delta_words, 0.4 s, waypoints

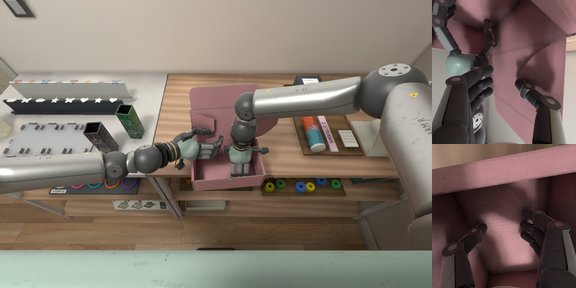R 84 683 360, 0 100 -1, 2 -1 -100, 59, tips 0 -40 145, 23 39 147, 0 37 147, -23 38 146. L -12 544 393, 74 37 57, -61 -1 79, 39, tips 0 29 145, 23 -27 147, 0 -28 146, -23 -28 146. Base. Head 0 56. Camera 1563, 0 83 56, 100 0 0

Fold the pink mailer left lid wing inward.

R right 2 down 12 tipaway 0 close 2t500505500i500493500m500503501r500496501 L left 8 down 1 near 18 cw 6 open 4t500504500i500500500m500500500r500500500 B500500500
